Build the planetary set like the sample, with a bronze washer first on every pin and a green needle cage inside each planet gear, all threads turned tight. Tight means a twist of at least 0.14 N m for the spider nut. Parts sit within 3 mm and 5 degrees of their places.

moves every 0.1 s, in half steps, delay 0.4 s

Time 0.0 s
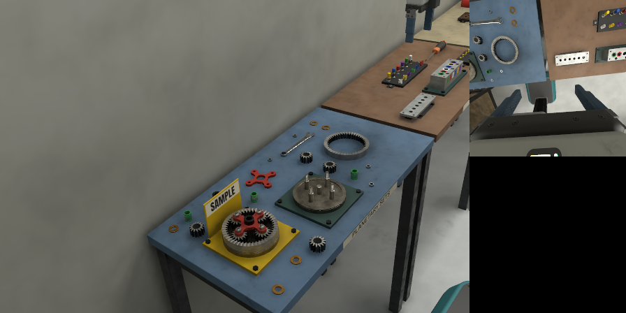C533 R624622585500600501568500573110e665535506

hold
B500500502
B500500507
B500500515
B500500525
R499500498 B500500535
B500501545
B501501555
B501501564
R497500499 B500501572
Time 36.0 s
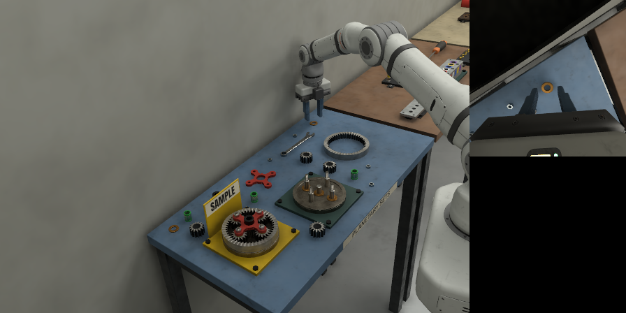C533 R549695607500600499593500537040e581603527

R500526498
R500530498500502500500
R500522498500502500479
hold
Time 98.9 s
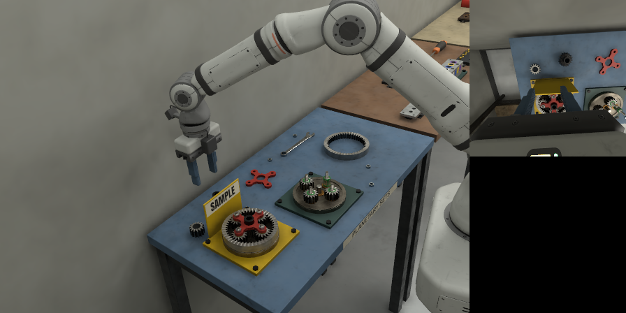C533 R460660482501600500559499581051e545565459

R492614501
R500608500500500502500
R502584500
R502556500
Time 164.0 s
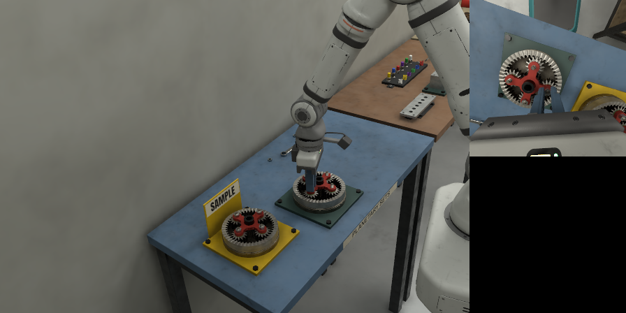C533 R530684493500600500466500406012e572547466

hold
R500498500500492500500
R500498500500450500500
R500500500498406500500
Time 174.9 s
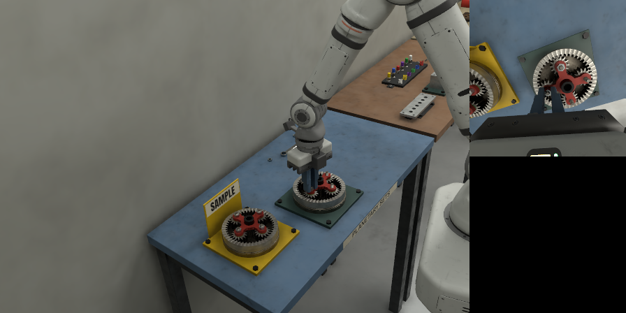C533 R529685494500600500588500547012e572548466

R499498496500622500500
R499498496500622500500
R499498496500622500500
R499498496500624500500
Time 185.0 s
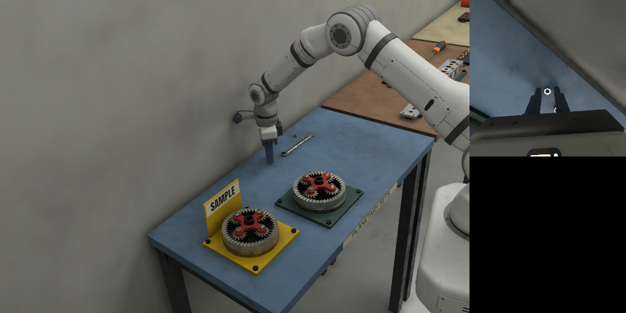C533 R506700555500600500495500600021e556584501

R506464489500492502500
R522460464500474502500
R538464439500454500500
R551464418500436500500
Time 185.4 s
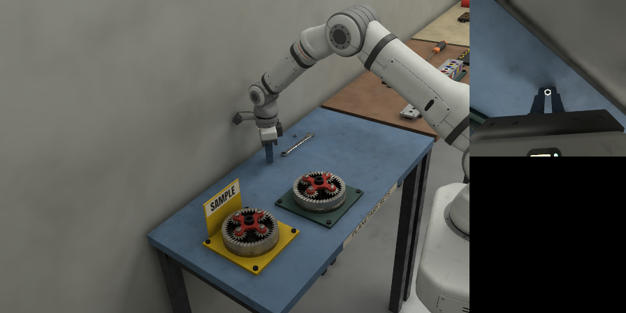C533 R506700554501600500495500600012e556584501

R559462405500428500500
R562462400500424500500
R562464398498422498500
R560464399498422498500
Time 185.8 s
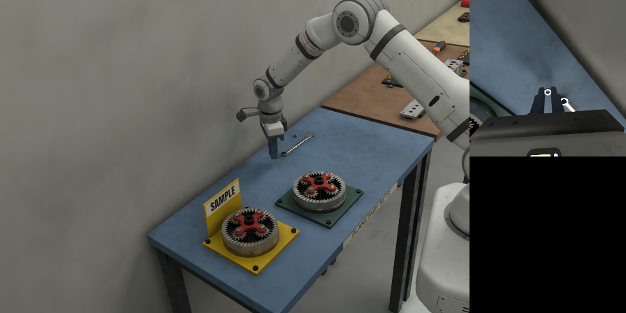C533 R510693548500600500477500597012e560574496

R562464400498424498500
R562462400500424500500
R560464401500424500500
R557468405498426500500
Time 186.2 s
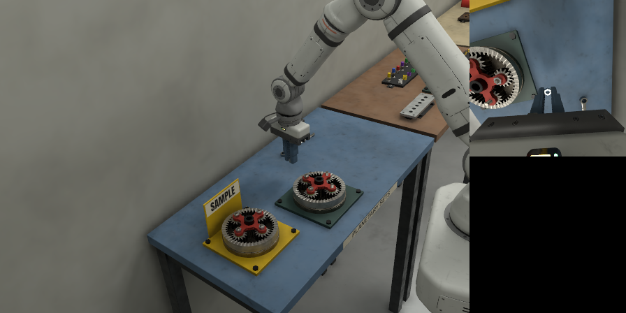C533 R524684525500600500426500567012e571555480

R553478416498432498500
R540498438498450498500
R526518459498470498500
R511530480498486500500
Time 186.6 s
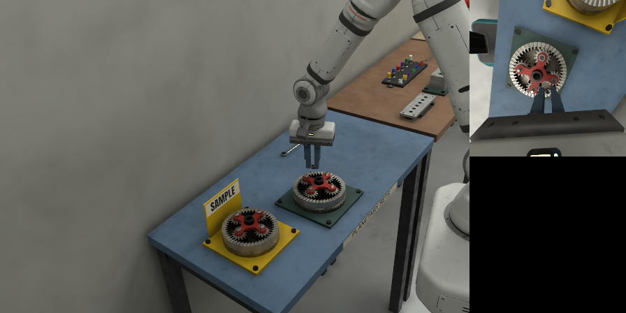C533 R535678507500600501403499525012e579546469

R503532493
R502520498
hold
R500500500502500500500
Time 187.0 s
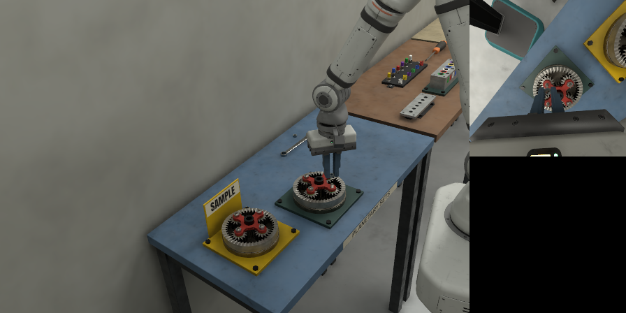C533 R543677493500600500401500488012e585541461

hold
hold
R499500504
R499500508
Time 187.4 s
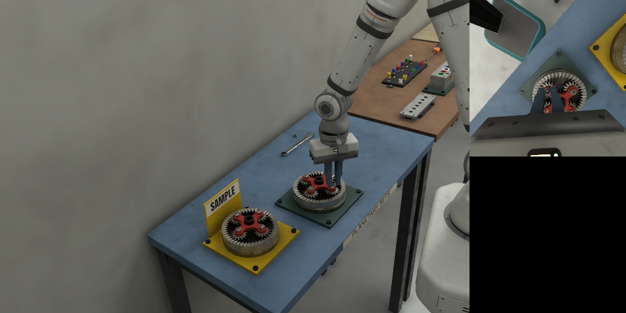C533 R544681492500600499401500486012e582542463

R500502510
R500504510
R499506506
R498510502
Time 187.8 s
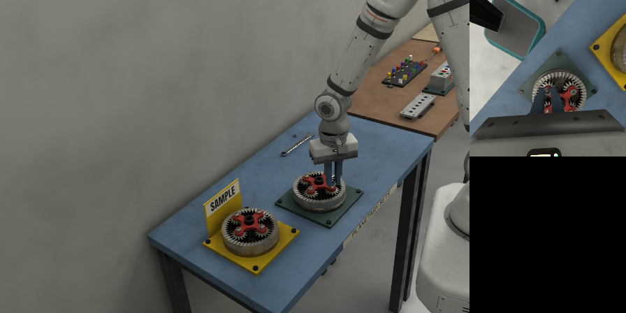C533 R544681492500600500401500486012e582543463

R500514500
R500514500500508500500
R500508500500548500500
R500504500500594500500
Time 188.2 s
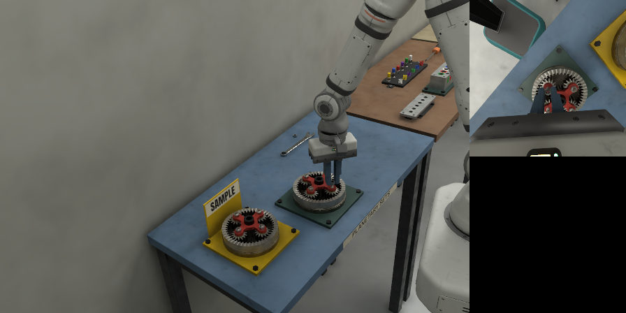C533 R544682494500600500401500486012e581543465

R500504500500618500500
R500504500500624500500
R500504500500624500500
R500504500502624498500
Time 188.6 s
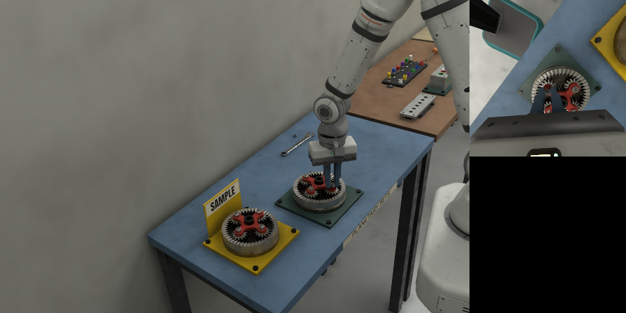C533 R544684494500600500400500508012e580544466

R500504500502624498500
R500504500500626500500
R500504500500626500500
R500504500500624500500
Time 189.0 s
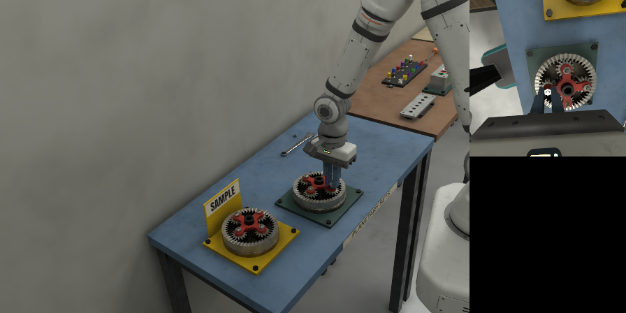C533 R544684494500600500433500574012e580544466

R500504500500624500500
R500504498502624500500
R500504498502624498500
R500504498500624500500
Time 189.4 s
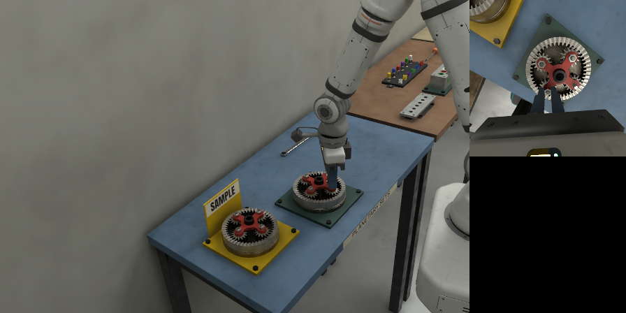C533 R544684494500600500515500599012e580544466

R500504498500626500500
R500504498500626500500
R500504498500624500500
R500504498500624500500
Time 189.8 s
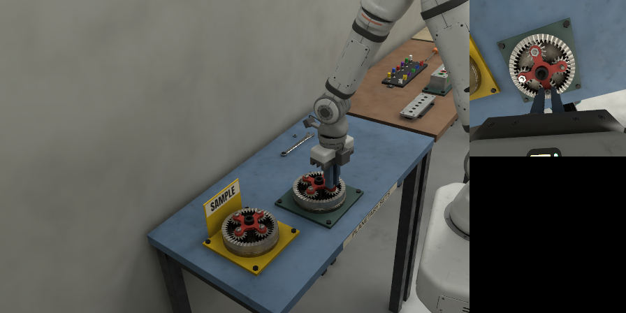C533 R544684494500600501586500552012e580544466

R500504498500624500500
R500504498500626500500
R500504498500626500500
R500504498500624498500
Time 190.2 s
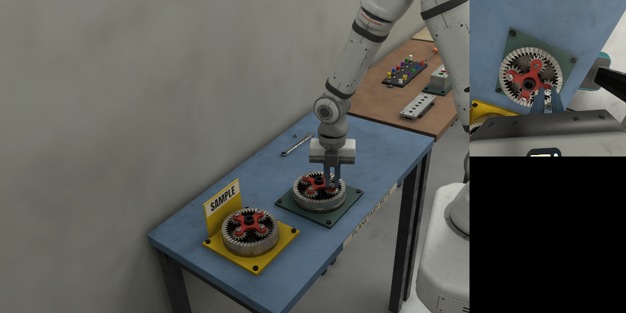C533 R544684494500600500594500467012e580544466

R500504498500624498500
R500504498500616500500
R500504500500576500500
R500504500500532500500
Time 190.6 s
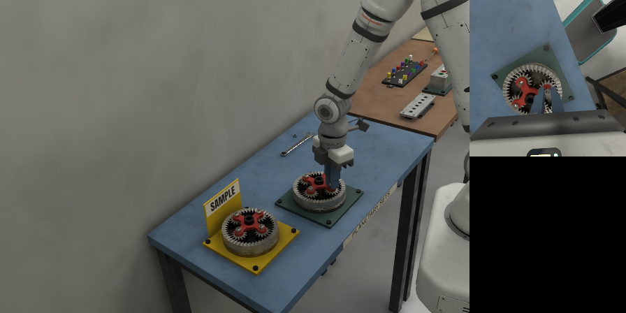C533 R544684494500600500534500406012e580544466

hold
hold
R500502500500500500510
R500502500500500500508
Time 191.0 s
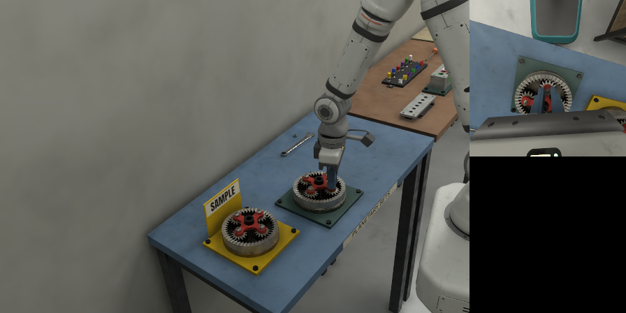C533 R544684494500600500461500408012e580544466

hold
hold
R500500498500492500500
R500500500500452500500
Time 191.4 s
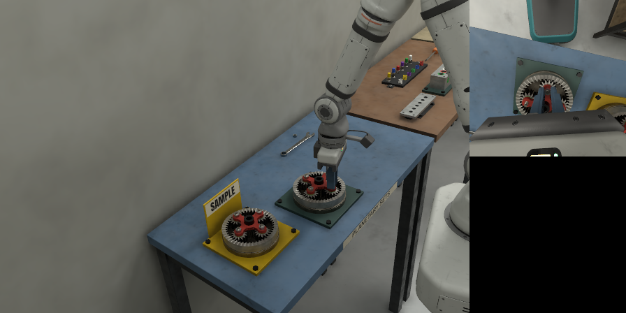C533 R544684494500600500458500409012e580544466

R500502500500406500500
R500500500500382500500
R500500500500378500500
R500500500498378500500
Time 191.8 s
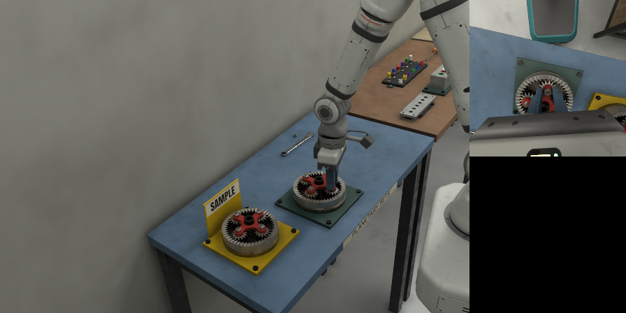C533 R544685494500600500460500408020e579545466

R500500500498378500500
R500500500498378500500
R500500500500378500500
R500500500500378500500
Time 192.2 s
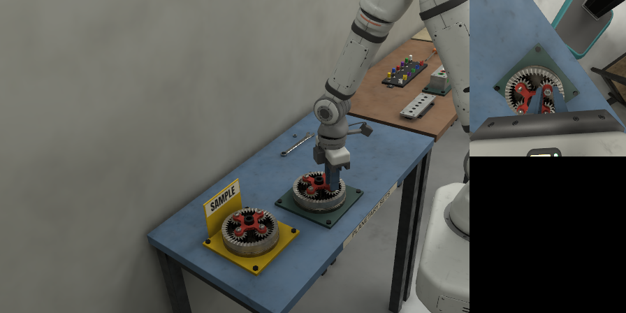C533 R543685494500600500533500406020e579545466

R500500500500378500500
R502500500498378500500
R502500500498378500500
R500500500498378500500
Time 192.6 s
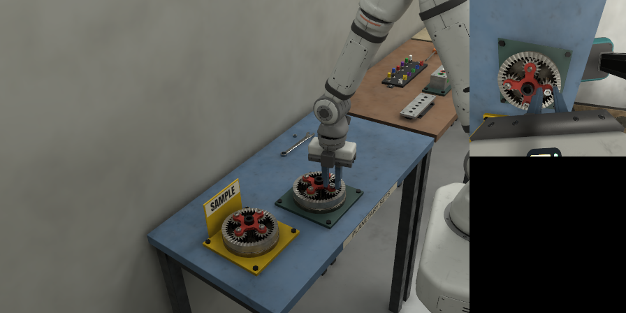C533 R543685494500600500597500475020e579545467

R500500500500378500500
R500500500500378500500
R500498500498378500500
R500498500498378500500
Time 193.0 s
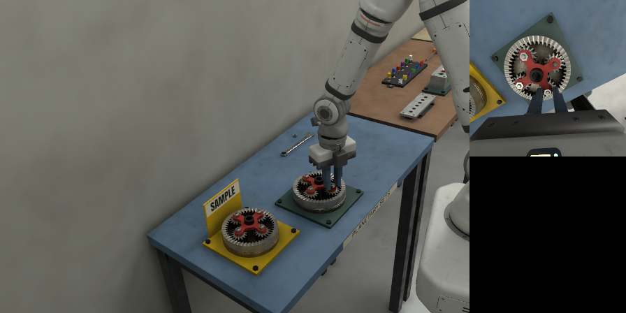C533 R544685494500600500587500549020e579545467

R500500500498378502500
R500500500500378502500
R500500500500378500500
R500500500500378500500
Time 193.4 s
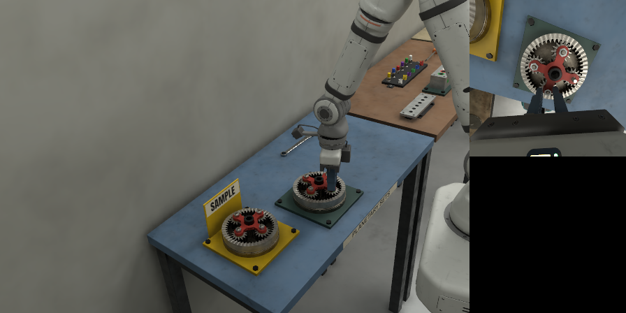C533 R544685494500600500519500598020e579545467

R500500500498378500500
R500500500498378500500
R500500500500386500487
R500500500500426502500
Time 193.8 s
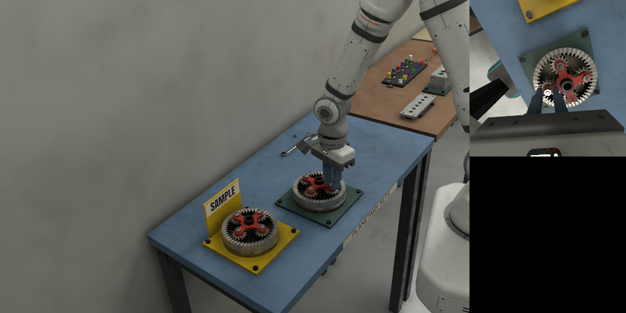C533 R544685494500600500437500578020e579545467

R500500500500470502500
hold
hold
hold
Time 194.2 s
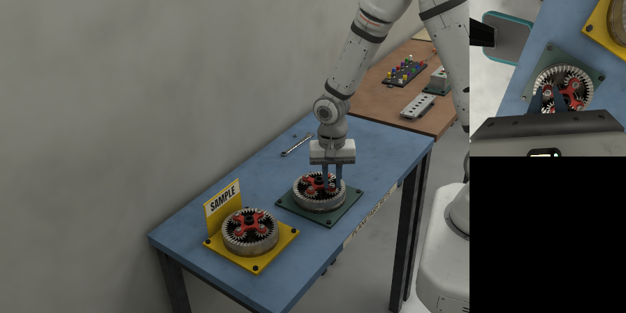C533 R543685494500600500400500496019e579545467

R500498500500508500500
R500498500500548500500
R500498500500594500500
R500498500500618498500
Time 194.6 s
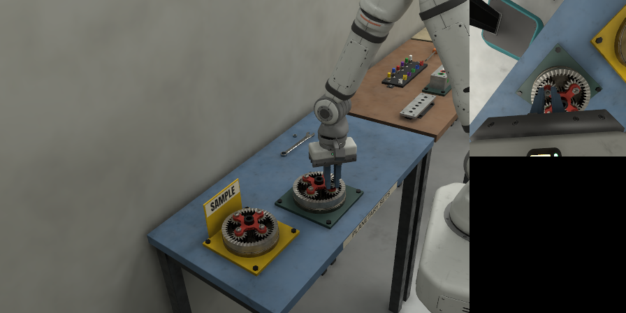C533 R544685494500600500400500490012e579545467

R500498500502622498500
R500498500502622498500
R500498500500622500500
R500498500500622500500
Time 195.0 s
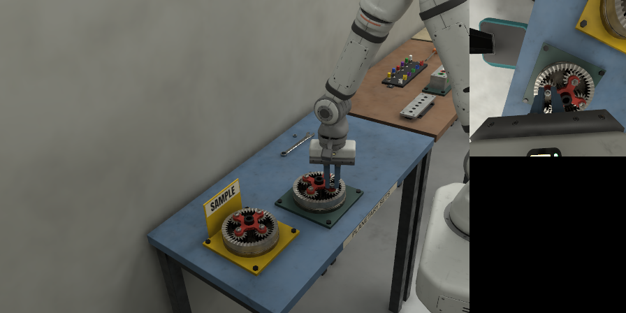C533 R544685494500600500406500534012e579545467

R502498500500622500500
R502498500502622500500
R502498500502622498500
R502498498500622498500
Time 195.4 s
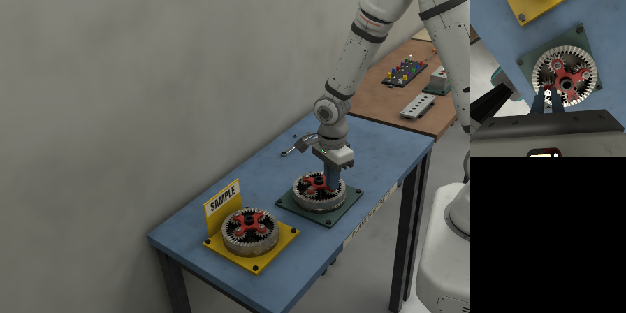C533 R543685494500600500465500594012e579545467

R502498498500622500500
R502498498500622500500
R500498498500622500500
R500498498500622498500
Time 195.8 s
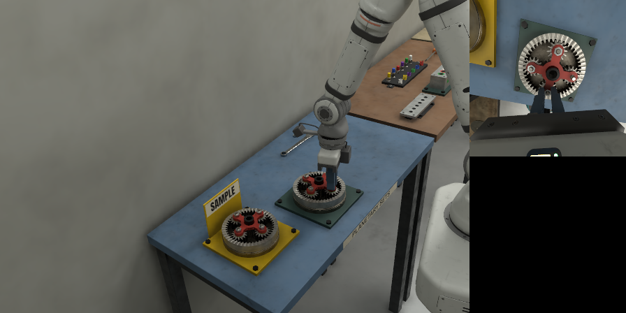C533 R543685494500600500549500587012e579545467

R500498498500622498500
R500498498500622500500
R500498498502622500500
R500498498502622500500
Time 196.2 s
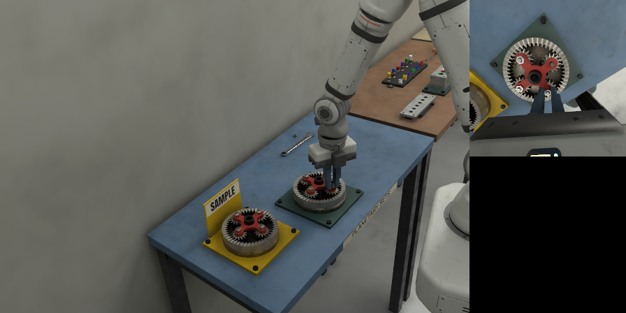C533 R544685494500600500598500518012e579545467

R500498498500622500500
R500498498500622500500
R500498498500622500500
R500498498502624500500
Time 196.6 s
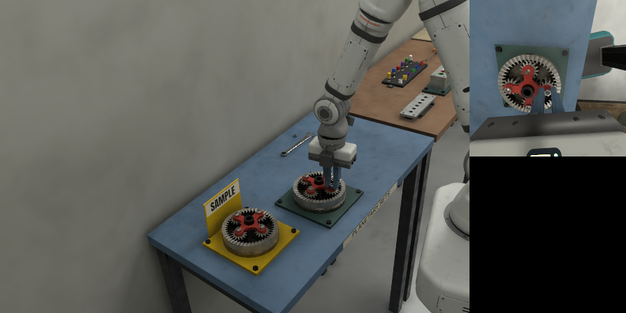C533 R544685494500600500577500437012e579545467

R500498498502616500510
R500498498500574500507
hold
R500498500500504500500
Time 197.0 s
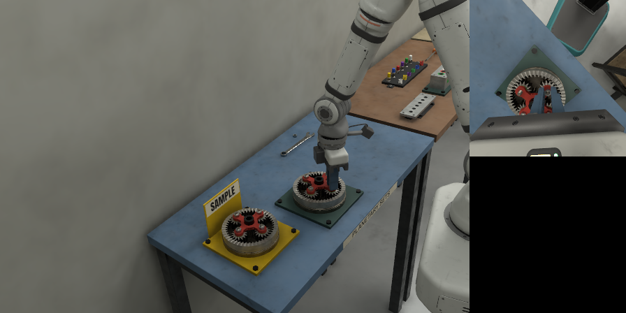C533 R544685494500600500501500400012e579545467

R500500502500492500500
R500500500500452500500
R500500500500408500500
R500498500500382500500
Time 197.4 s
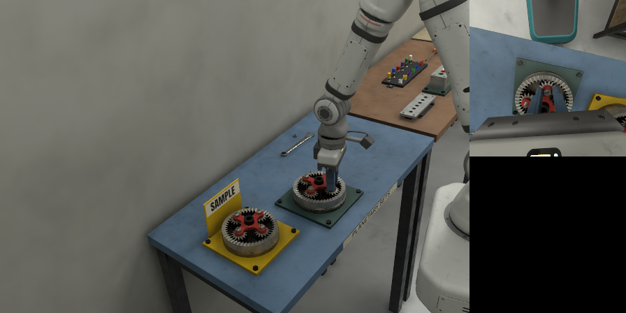C533 R544685494500600500459500409019e579545467

R500498500498378500500
R500500500498378500500
R500500500498378500500
R500500500500378502500
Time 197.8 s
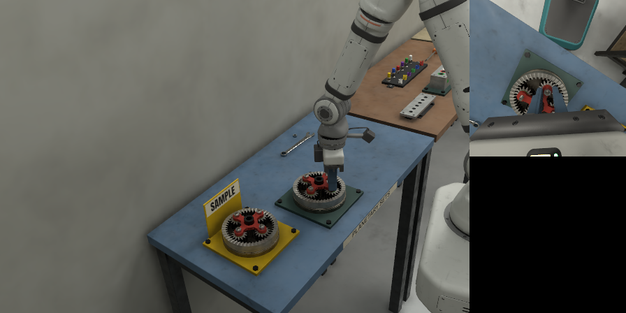C533 R544685494500600500500500400019e579545467

R500500500500378502500
R500500500498378500500
R500500500498378500500
R500500500500378500500
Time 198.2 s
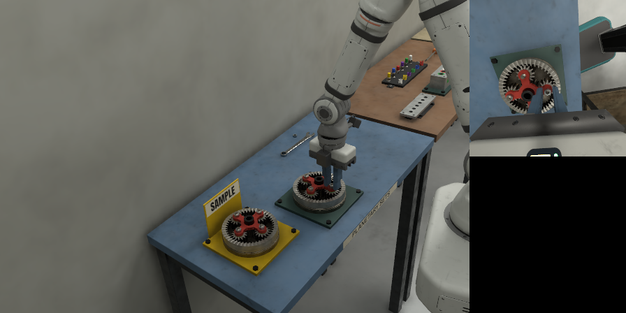C533 R544685494500600500577500436019e579545467

R502498500500378500500
R500498500500378500500
R500500500498378500500
R500500500498378500500
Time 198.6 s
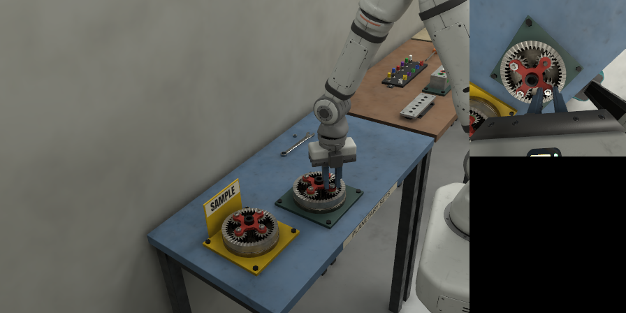C533 R543685494500600500598500518019e579545467

R500500500500378500500
R500500500500378500500
R500500500500378500500
R500500500498378500500
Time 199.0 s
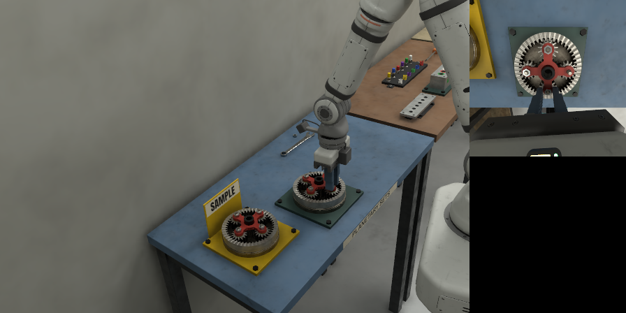C533 R544685494500600500540500592019e579545467

R500500500498376500500
R500500500498376502500
R500500500500378502500
R500498500500378500500
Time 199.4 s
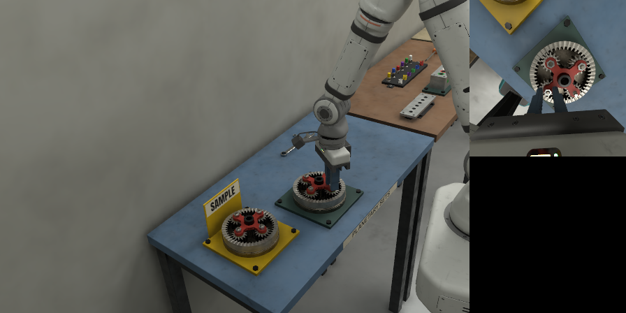C533 R544685494500600500466500594019e579545467

R500498500500386500488
R500500500500426500500
hold
hold
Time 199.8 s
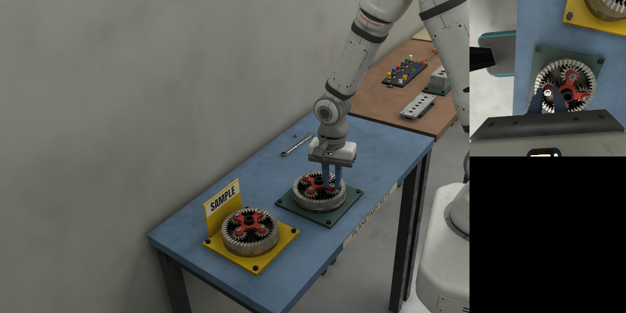C533 R544685494500600500406500534019e579545467

R500500500500500500500
hold
hold
R500500500500548500500
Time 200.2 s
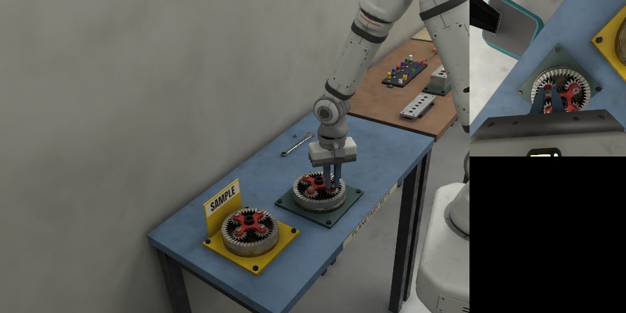C533 R544685494500600500400500490012e579545466

R500500500500598500500
R500500500500620500500
R500500500500622500500
R500500500502622500500
R500500500502622500500
R500500500500622500500
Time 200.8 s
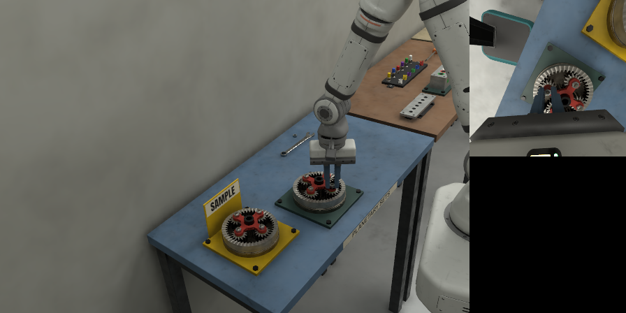C533 R544685494500600500403500523012e579545467

R500500500500622500500
R500500500500622500500
R500500500500622498500
R500498498500622498500
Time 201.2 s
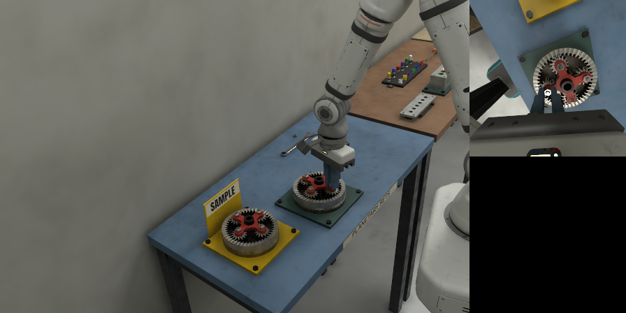C533 R544685494500600500455500589012e579545467

R500498498500622500500
R500498498502622500500
R500498498502622500500
R500498498500622500500
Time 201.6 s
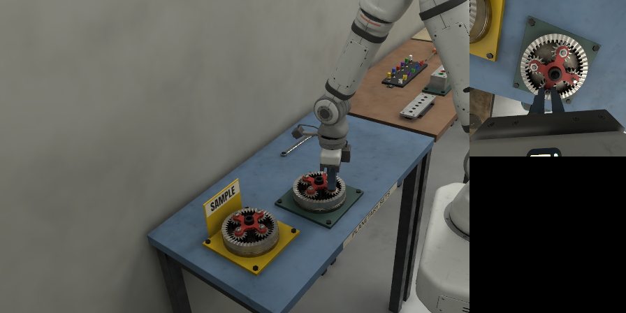C533 R544685494500600500539500592012e579545467

R500498498500622500500
R500498498500622500500
R500498498500624500500
R500498498500624500500
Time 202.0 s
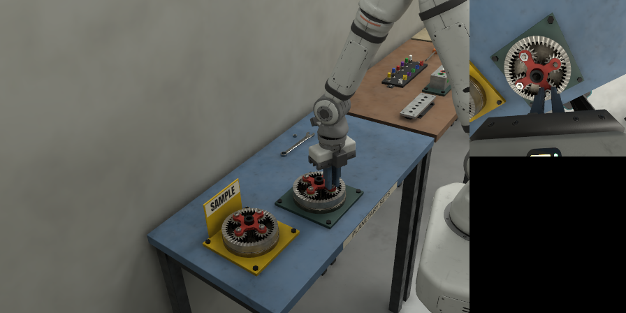C533 R544685494500600500596499529012e579545467

R500498498502622500500
R500498498502622500500
R500498498500622500500
R500498498500622500500
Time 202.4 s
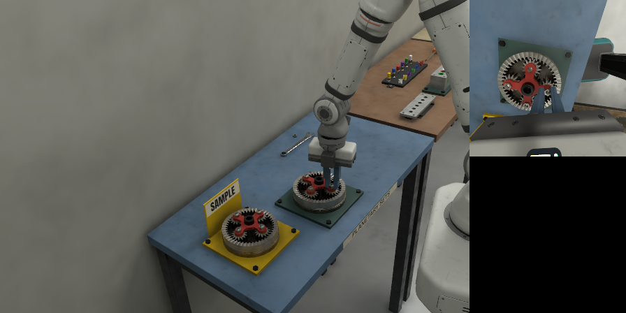C533 R544685494500600500584500445012e579545467

R500498498500614500510
R500498500500574500507
R500498500500530500500
hold
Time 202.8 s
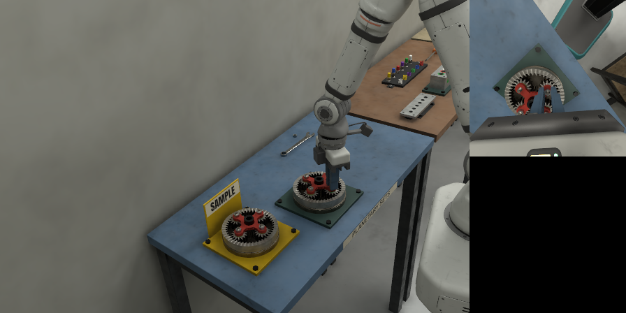C533 R544685494500600500501500400012e579545467

R500500500500492500500
R500500500500452500500
R500500500500410500500
R500498500500388500500
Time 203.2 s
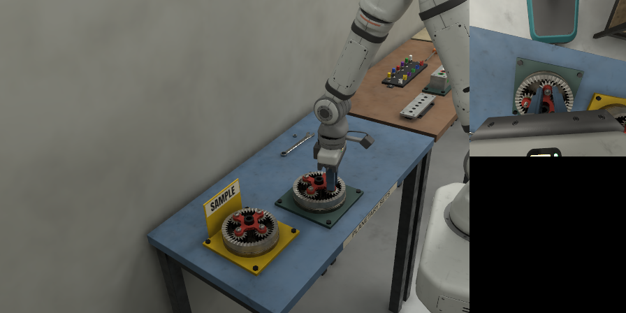C533 R544685494500600500458500409019e579545467

R500500500500384500500
R500500500498382500500
R500500498498382500500
R500498500498384500500
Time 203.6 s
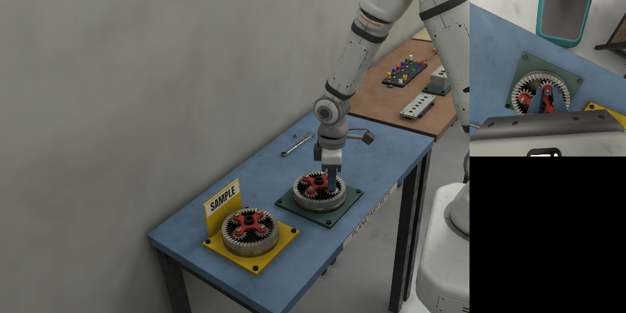C533 R544685494500600500489500401019e579545467

R500500500500384502500
R500500500500382502500
R500500500500382500500
R500498500498382500500
